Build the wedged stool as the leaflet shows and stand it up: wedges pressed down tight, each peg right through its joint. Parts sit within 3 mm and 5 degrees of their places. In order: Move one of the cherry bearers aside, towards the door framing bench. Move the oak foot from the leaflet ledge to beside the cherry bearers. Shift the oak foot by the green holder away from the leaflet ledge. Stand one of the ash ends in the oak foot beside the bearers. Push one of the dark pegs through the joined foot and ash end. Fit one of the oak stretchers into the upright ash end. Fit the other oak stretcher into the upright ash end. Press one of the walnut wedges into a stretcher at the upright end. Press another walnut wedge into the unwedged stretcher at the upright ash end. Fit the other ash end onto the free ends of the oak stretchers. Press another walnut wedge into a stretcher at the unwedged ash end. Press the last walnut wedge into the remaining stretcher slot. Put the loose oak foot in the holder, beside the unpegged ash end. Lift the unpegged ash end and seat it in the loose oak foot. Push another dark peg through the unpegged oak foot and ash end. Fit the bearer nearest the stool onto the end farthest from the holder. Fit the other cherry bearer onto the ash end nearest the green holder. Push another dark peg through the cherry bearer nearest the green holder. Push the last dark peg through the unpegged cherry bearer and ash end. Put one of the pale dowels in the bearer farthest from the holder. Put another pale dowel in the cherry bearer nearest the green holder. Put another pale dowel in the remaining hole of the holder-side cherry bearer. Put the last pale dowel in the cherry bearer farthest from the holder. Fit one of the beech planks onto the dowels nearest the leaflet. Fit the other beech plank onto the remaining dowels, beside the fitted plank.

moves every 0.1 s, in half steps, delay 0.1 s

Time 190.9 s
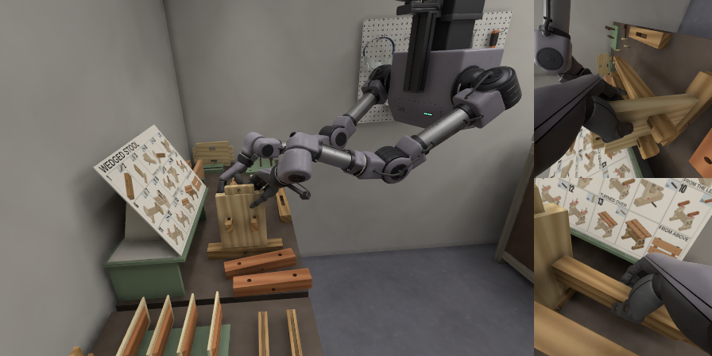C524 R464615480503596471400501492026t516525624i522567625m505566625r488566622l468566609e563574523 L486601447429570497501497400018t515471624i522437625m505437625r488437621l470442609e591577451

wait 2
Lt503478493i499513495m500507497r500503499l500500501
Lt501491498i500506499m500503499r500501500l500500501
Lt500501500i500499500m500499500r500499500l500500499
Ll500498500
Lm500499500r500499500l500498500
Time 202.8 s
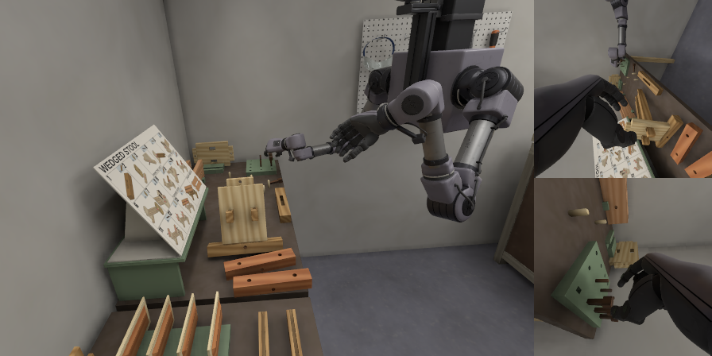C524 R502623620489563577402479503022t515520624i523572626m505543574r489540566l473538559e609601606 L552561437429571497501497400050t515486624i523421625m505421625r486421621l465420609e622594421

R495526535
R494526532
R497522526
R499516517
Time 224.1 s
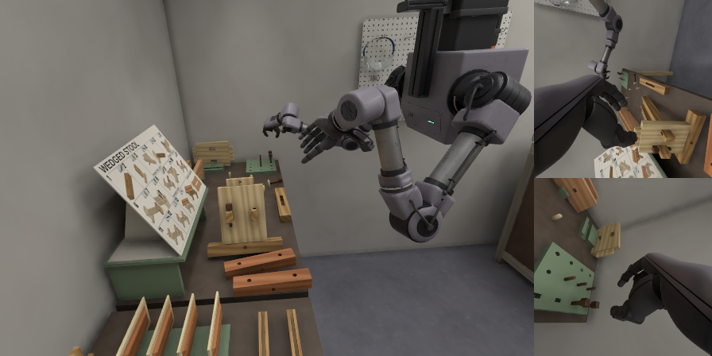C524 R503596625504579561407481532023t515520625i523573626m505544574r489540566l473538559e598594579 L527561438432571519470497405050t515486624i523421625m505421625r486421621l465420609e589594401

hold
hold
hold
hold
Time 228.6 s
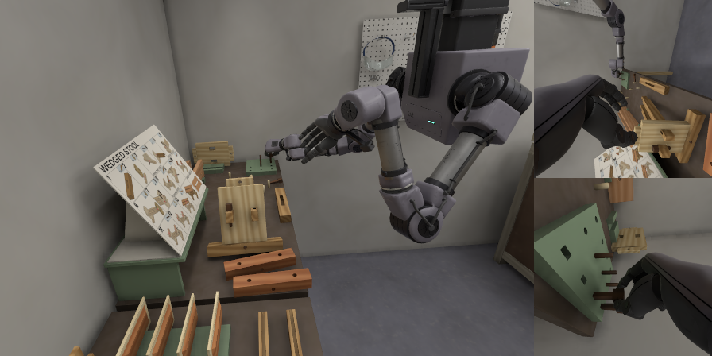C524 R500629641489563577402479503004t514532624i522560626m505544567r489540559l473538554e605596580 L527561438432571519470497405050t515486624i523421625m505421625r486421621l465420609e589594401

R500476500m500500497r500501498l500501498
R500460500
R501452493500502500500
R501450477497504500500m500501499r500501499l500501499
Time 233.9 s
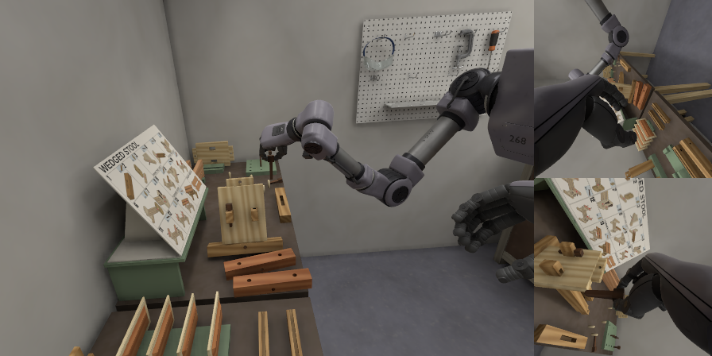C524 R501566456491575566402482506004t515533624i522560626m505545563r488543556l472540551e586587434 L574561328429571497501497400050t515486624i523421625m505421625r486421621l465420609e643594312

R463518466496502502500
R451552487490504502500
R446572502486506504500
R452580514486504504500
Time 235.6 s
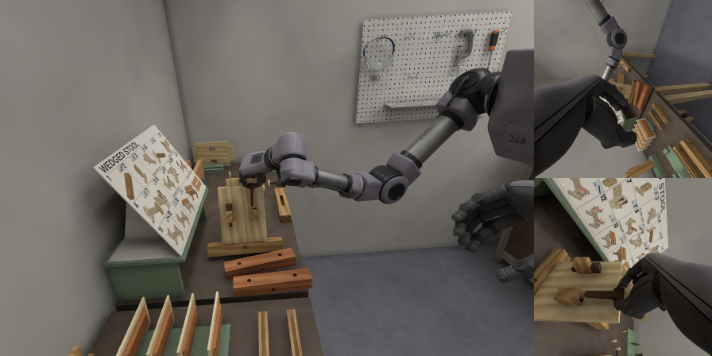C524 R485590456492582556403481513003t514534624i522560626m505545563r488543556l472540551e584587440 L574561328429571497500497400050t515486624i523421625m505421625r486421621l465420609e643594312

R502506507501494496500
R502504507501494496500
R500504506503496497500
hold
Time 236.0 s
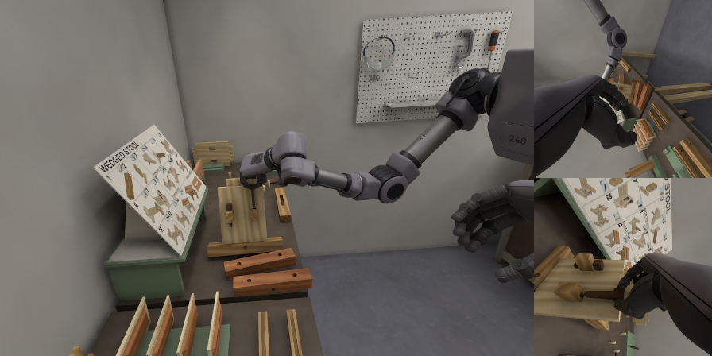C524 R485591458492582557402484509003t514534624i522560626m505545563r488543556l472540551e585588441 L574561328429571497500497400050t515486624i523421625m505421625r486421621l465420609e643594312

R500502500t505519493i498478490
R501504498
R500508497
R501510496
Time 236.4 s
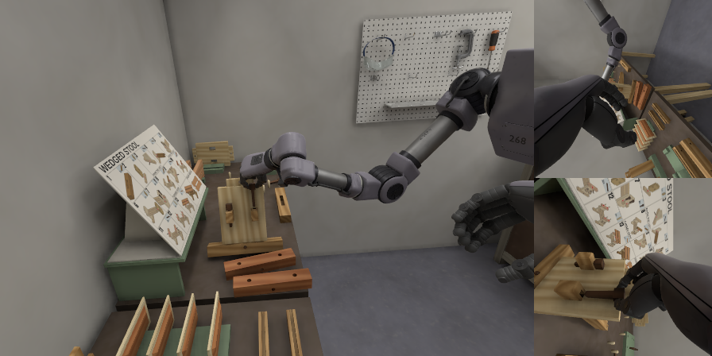C524 R485592458492581558402485508003t514534624i522560625m505545563r488543556l472540551e585588441 L574561328429571497500497400050t515486624i523421625m505421625r486421621l465420609e643594312

R501510496
R500510497
R500510497
R500510497
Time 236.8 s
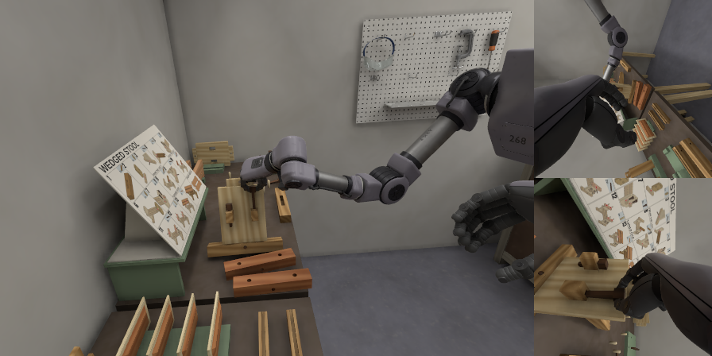C524 R485594457492581558402485508003t514534624i522559625m505545563r488543556l472540551e586589441 L574561328429571497500497400050t515486624i523421625m505421625r486421621l465420609e643594312

R500510497
R500510497
R500510497
R501512496
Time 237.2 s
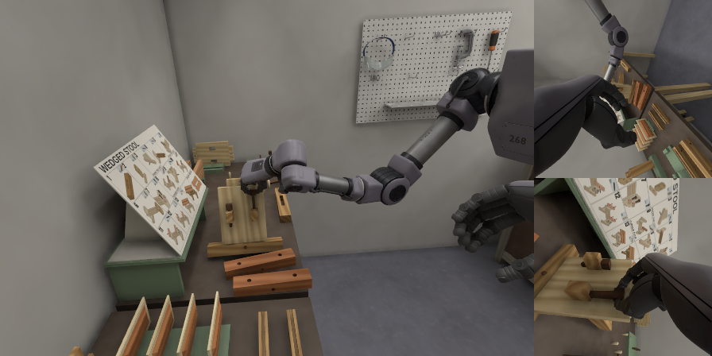C524 R485596456492581558402485508003t514534624i522559625m505545563r488543556l472540551e586590441 L574561328429571497500497400050t515486624i523421625m505421625r486421621l465420609e643594312

R501510496
R500510497
R500510497
R500510497
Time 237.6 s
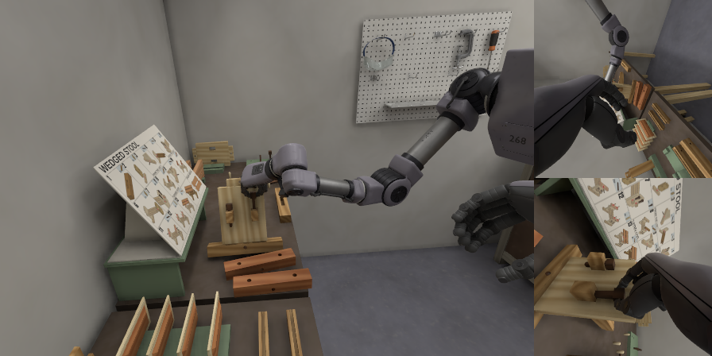C524 R486599456492581558402485508003t514534624i521559625m505545563r488543556l472540551e587590440 L574561328429571497500497400050t515486624i523421625m505421625r486421621l465420609e643594312

R500510497
R500510497
R500510497
R500510497
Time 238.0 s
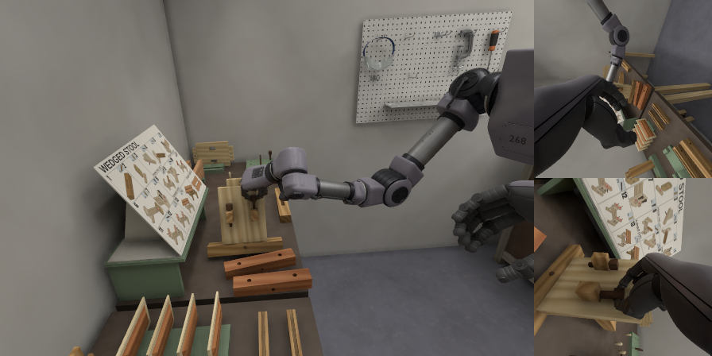C524 R486601455492581558402485508003t514534624i521559625m505545563r488543556l472540551e588591440 L574561328429571497500497400050t515486624i523421625m505421625r486421621l465420609e643594312

R500510497t506520493
R501510498
R501508498
R501506498498500499500
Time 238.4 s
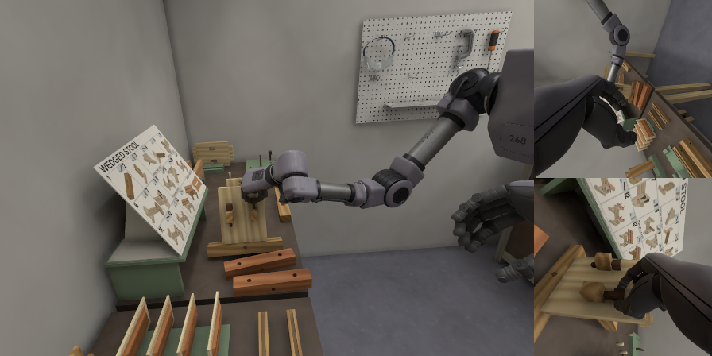C524 R486602454492581558402484508003t514533624i522559625m505545563r488543556l472540551e588591440 L574561328429571497500497400050t515486624i523421625m505421625r486421621l465420609e643594312

hold
hold
hold
hold
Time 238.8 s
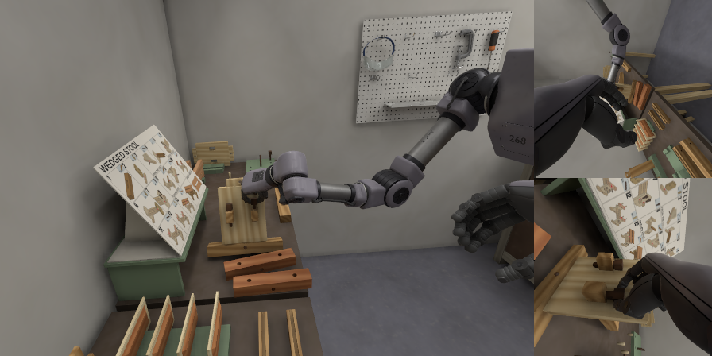C524 R486603454492582557401485508005t515532624i522560625m505545563r488543556l472540551e588591440 L574561328429571497500497400050t515486624i523421625m505421625r486421621l465420609e643594312

hold
R500500503
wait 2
R499502502
R499504502
R500508500
R498512499501500498500
R500512497
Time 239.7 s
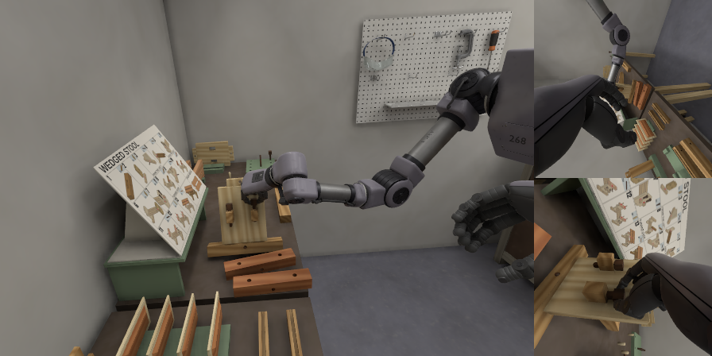C524 R485604454493582557401486508005t515532624i522560625m505545563r488543556l472540551e588591439 L574561328429571497500497400050t515486624i523421625m505421625r486421621l465420609e643594312

R500512497500500497500
R500514497
R500514497500500497500
R500512497
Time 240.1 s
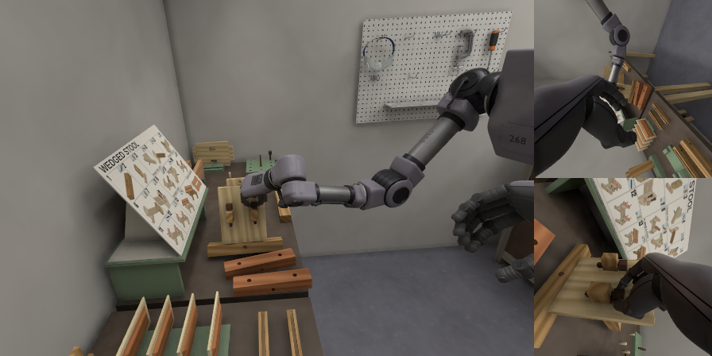C524 R485606453495582558401487509005t514532624i522560625m505545563r488543556l472540551e588590439 L574561328429571497500497400050t515486624i523421625m505421625r486421621l465420609e643594312

R500508500
hold
Rt507522492
hold
R500500500
hold
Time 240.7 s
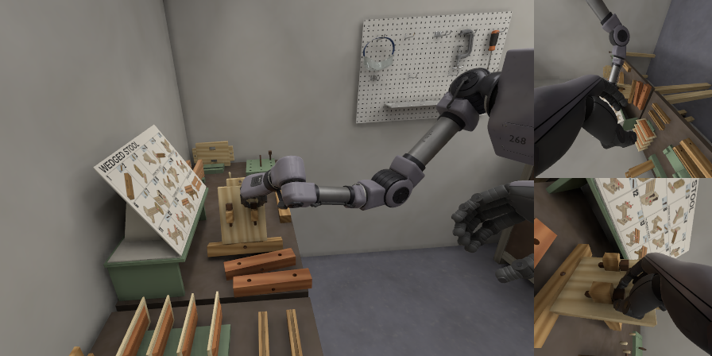C524 R485606453495582558401488509005t515532624i522560625m505545563r488543556l472540551e588590439 L574561328429571497500497400050t515486624i523421625m505421625r486421621l465420609e643594312

hold
hold
Rt505519494i498481492
Rt502508498i499492497
Rt500499500i500501500
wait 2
Rt501500500i500501500
Rt500498500i500502500
Rt501494500i501506500m500499502r500499502l500499502
Rt500493500m500499506r500499505l500499504
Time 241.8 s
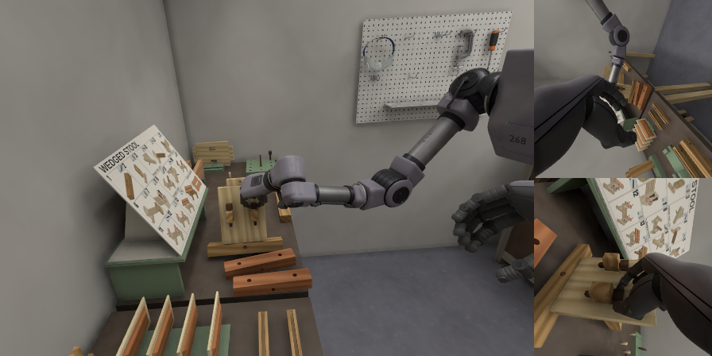C524 R485606453495582557401488509010t515529625i522563626m505545563r488543556l472540551e588590439 L574561328429571497500497400050t515486624i523421625m505421625r486421621l465420609e643594312

Rt500496500m500498507r500499505l500499504
Rt500499500m500500506r500499506l500499505
Rt500501500m500500505r500499505l500499504
Rr500499504l500499503
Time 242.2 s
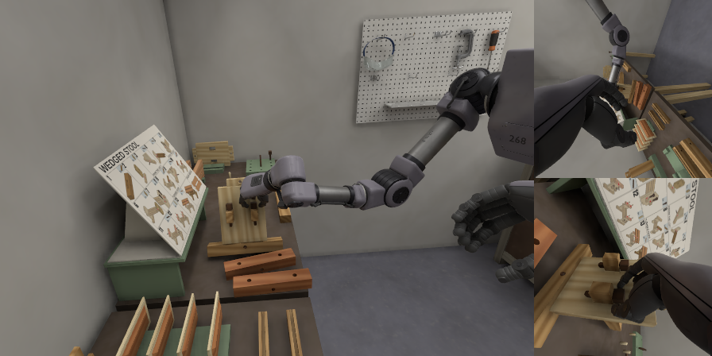C524 R485606453495582557401488509017t515523625i522568626m505543571r489541563l473538557e588590439 L574561328429571497500497400050t515486624i523421625m505421625r486421621l465420609e643594312

Rm500500502r500499502
Rl500500501
hold
Rm500500501
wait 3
R501500498
hold
hold
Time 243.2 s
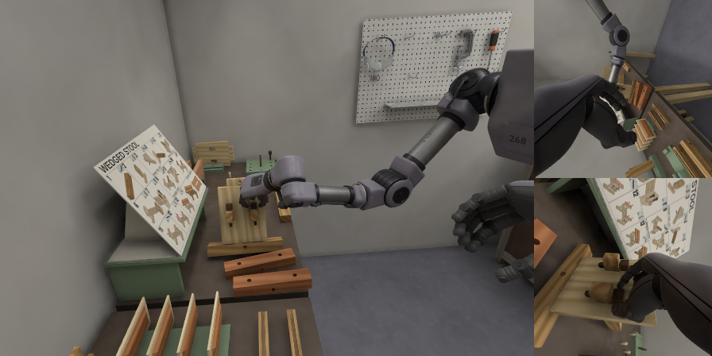C524 R485606453495582557401488509016t515524625i522568626m505543574r489540566l473538559e588590439 L574561328429571497500497400050t515486624i523421625m505421625r486421621l465420609e643594312

hold
R500496494
R500488487
R501470477
R502456470
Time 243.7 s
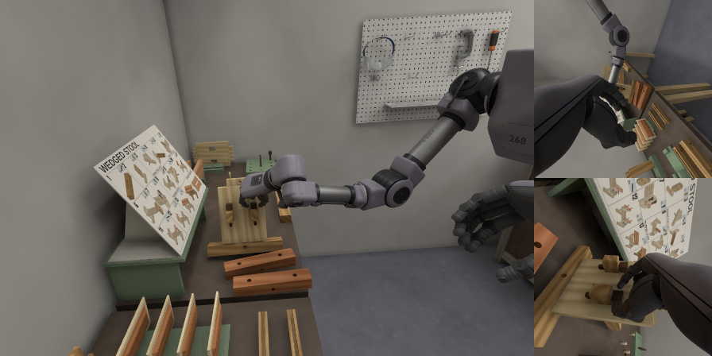C524 R485603450495582557401488508016t515524625i522568626m505543574r489540566l473538559e587589437 L574561328429571497500497400050t515486624i523421625m505421625r486421621l465420609e643594312

R502460473
R501474483
R501488493
R500496497
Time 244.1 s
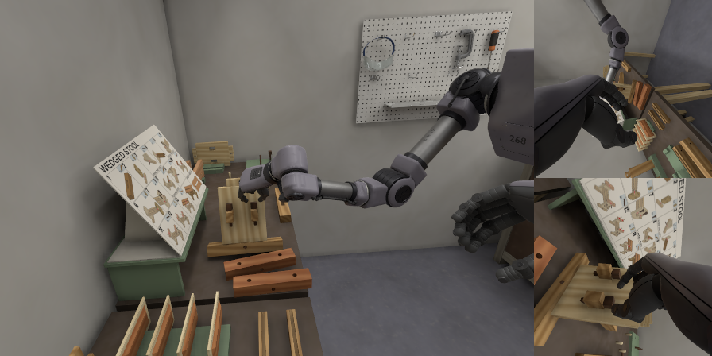C524 R486597446495582557401488509016t515524625i522568626m505543574r489540566l473538559e586587433 L574561328429571497500497400050t515486624i523421625m505421625r486421621l465420609e643594312

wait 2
Ri500501500
Rt500496501i501506501m500500504r500500501
Rt500485502i501516502m500503520r500498513l501498506
Rt500473500i503529500m500524541r500511539l500500526
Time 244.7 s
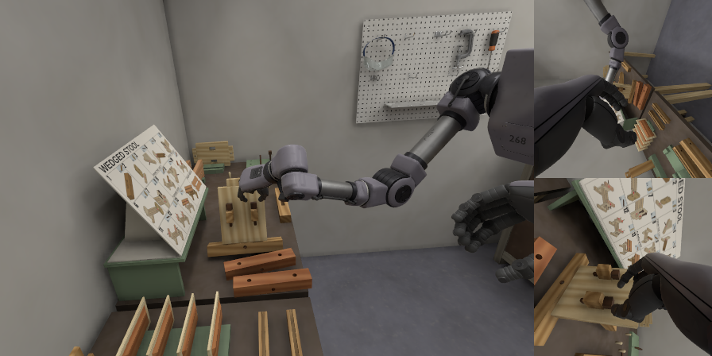C524 R486597446495582557401488509025t515519626i523576627m505543582r489539570l473537561e586587433 L574561328429571497500497400050t515486624i523421625m505421625r486421621l465420609e643594312

Rt500470498i503528498m500555544r497547553l496525546
Rt500478496i502517497m500552527r495564539l489555539
Ri501508498m500536508r496546515l488558516
Rt500496499m500517500r498521500l493535498
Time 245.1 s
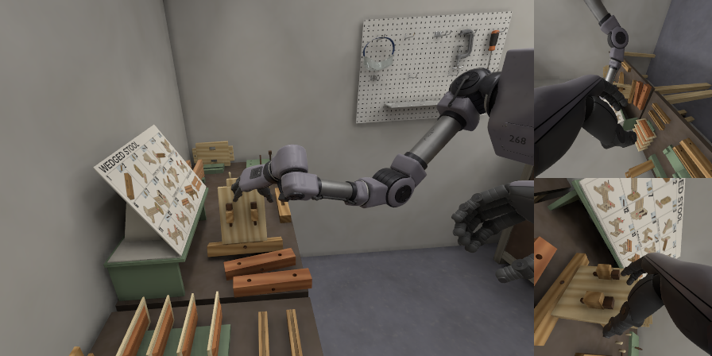C524 R486597446495582557401488509096t515489623i526603625m505598626r485596624l464585609e586587433 L574561328429571497500497400050t515486624i523421625m505421625r486421621l465420609e643594312

Rr499510498l497516494
Rl498508496
R502498501t500507502i500499501m500499500r500500499l501495502
R505488504496504502500t500510502i500495501m500494500r501494500l502493503
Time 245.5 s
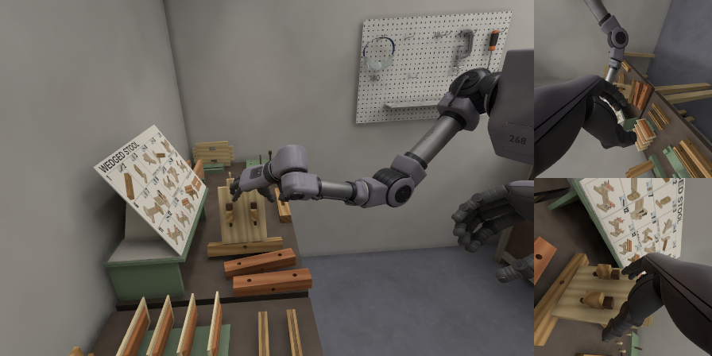C524 R486597446495582557401488509096t515489623i526605625m505606626r484605622l461600604e586587433 L574561328429571497500497400050t515486624i523421625m505421625r486421621l465420609e643594312

R512474507491508505500t500512501i499493501m500491500r501490500
R525450513484512510500t500511500i499491501m500490500r501490500l501497502
R540430521477514512500t500509500i499490500m500490500r501490500l501495502
R553418521473516514500t500509500i499490500m500489500r501490500l502492502
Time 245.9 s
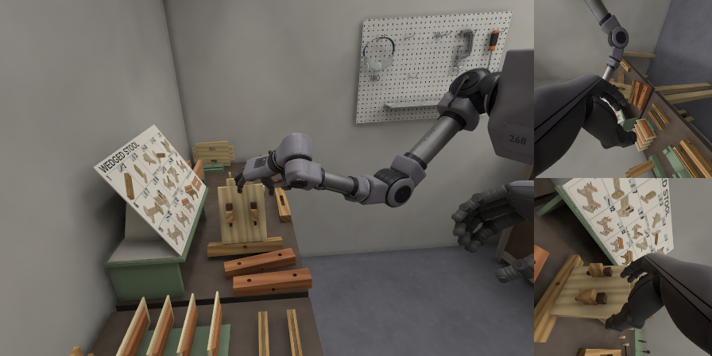C524 R491586448493588547403482518075t515504625i525593626m505594626r485592622l463592608e586588435 L574561328429571497500497400050t515486624i523421625m505421625r486421621l465420609e643594312

R561418520470516514500t500510500i499491500m500489500r501489500l502491501
R568422518468514513500t500510500i499491500m500489500r501489500l501494500
R573430519470512514500t500502500i499490500m500495500r500495500l501495500
R556462523474514515500t500502500i500497500m500495500r500496500l501495500
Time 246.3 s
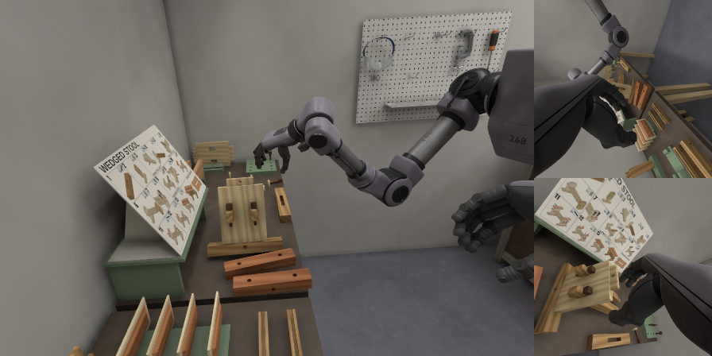C524 R506570452486595527408477533052t515514625i524581626m505581626r486579622l465582609e587589439 L574561328429571497500497400050t515486624i523421625m505421625r486421621l465420609e643594312

R533500533480518515500t500502500i500497500m500496500
R506540546487524515500i500498500
R485572555493528518500t500503499i500496499
R478586557495526519500t500500499i500499500
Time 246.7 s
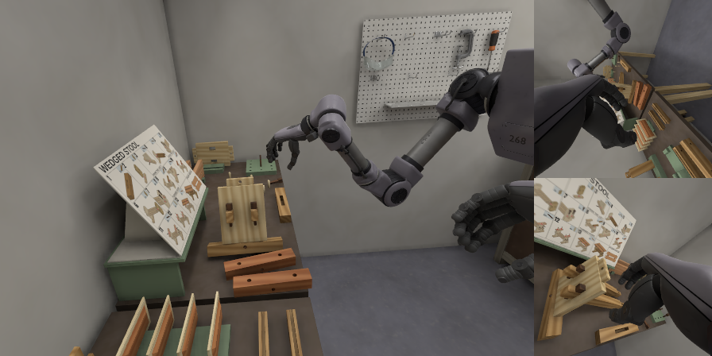C524 R508577461478595520419470550046t515516625i523577626m505578626r486578622l465578609e593596450 L574561328429571497500497400050t515486624i523421625m505421625r486421621l465420609e643594312

R481588560496524520500t500500499
R486590564496520520500t500499500
R493588565495518522500
R499590567494516523500
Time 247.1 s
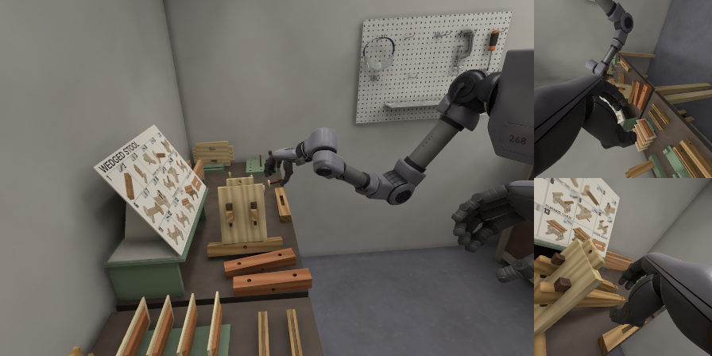C524 R504596475467592521433461564047t515516624i523578626m505577626r486577622l465578609e605603466 L574561328429571497500497400050t515486624i523421625m505421625r486421621l465420609e643594312

R503590565494512523500
R509586565492508522500
R514578558492506519500
R512560544493504512500
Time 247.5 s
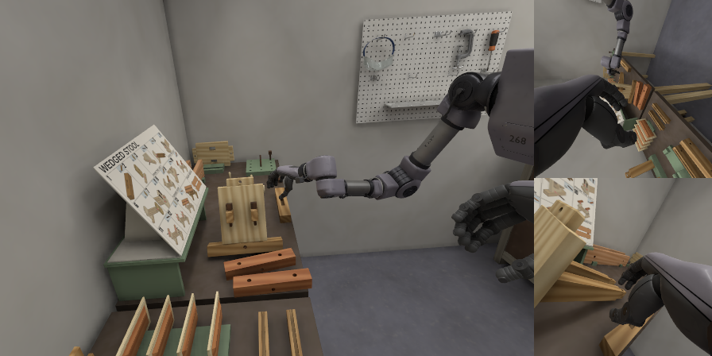C524 R505615488454587519445455570047t515516624i523578626m505577626r486577622l465578609e618605481 L574561328429571497500497400050t515486624i523421625m505421625r486421621l465420609e643594312

R510540529494502508500
R504516514
R502506504
hold
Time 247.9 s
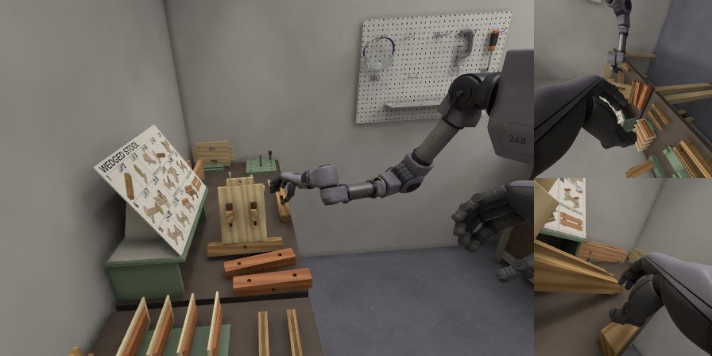C524 R506620492451585517447455572047t515516624i523578626m505577626r486577622l465578609e622604485 L574561328429571497500497400050t515486624i523421625m505421625r486421621l465420609e643594312

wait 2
B501496499
B503489497
B506481496
B509474494
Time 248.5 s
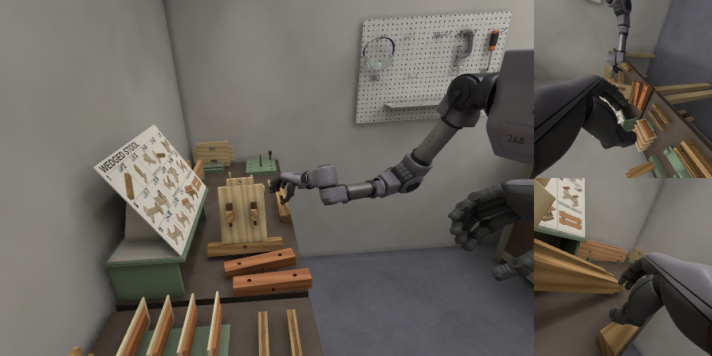C524 R505620496451586517447456572047t515516624i523578626m505577626r486577622l465578609e620604489 L572561331429571498500497400050t515486624i523421625m505421625r486421621l465420609e640594316

B511467492
B512460491
B514454489
B516449488
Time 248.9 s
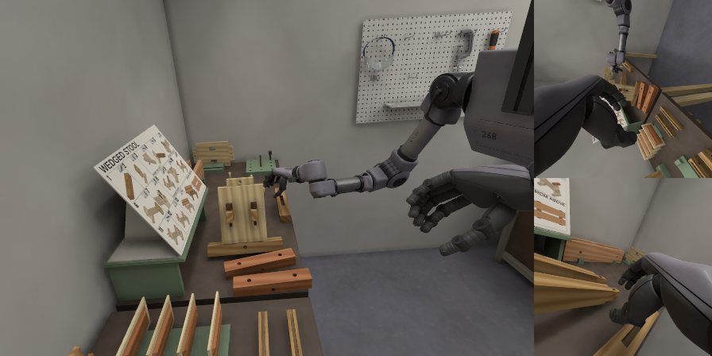C524 R497620513451585518449455574047t515516624i523578626m505577626r486577622l465578609e611604505 L560561347429571499497497400050t515486624i523421625m505421625r486421621l465420609e627594331

B517444487
B518440486
B519438485
B520435485
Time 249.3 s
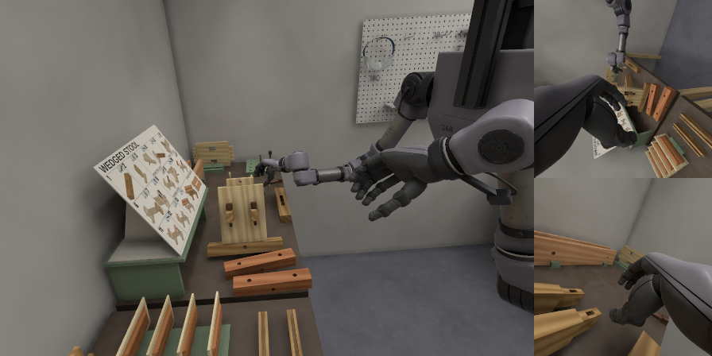C524 R486620541452586520452456576047t515516624i523578626m505577626r486577622l465578609e599604529 L542561373429571502493497400050t515486624i523421625m505421625r486421621l465420609e607594355

B521434485
B521434484
B521432484
R499498502502500501500 B520434485
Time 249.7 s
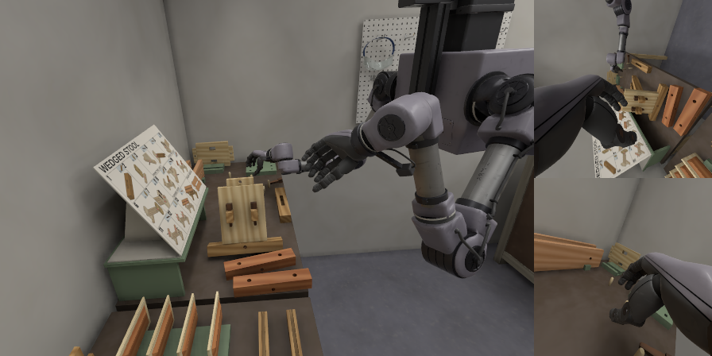C524 R475620574453586522456455578047t515516624i523578626m505577626r486577622l465578609e587604557 L522561404430571506489497401050t515486624i523421625m505421625r486421621l465420609e586594383

B519436485
B518440486
B518442486
B516448488
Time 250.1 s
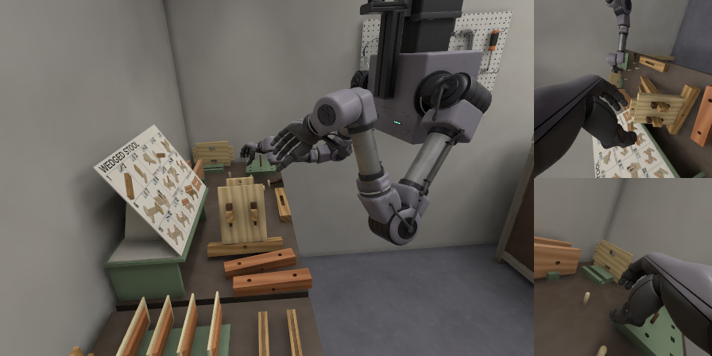C524 R465620607454585525460455580047t515516624i523578626m505577626r486577622l465578609e577604583 L505561434430571509484497401050t515486624i523421625m505421625r486421621l465420609e569594409

B515453489
B513460490
B511466492
B508472494
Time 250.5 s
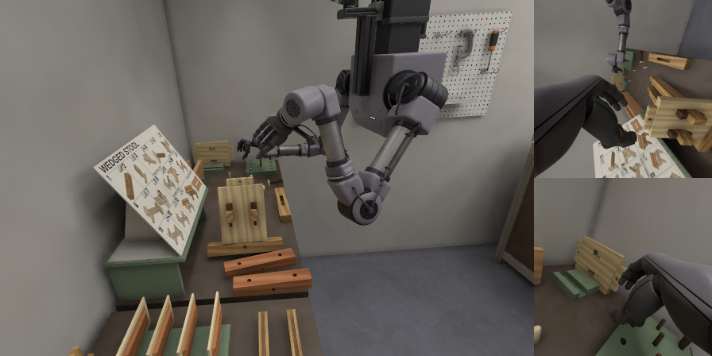C524 R459620630455585526462455581047t515516624i523578626m505577626r486577622l465578609e571604602 L493561456430571511481497402050t515486624i523421625m505421625r486421621l465420609e557594428

B506480495
B504488497
B502494499
hold
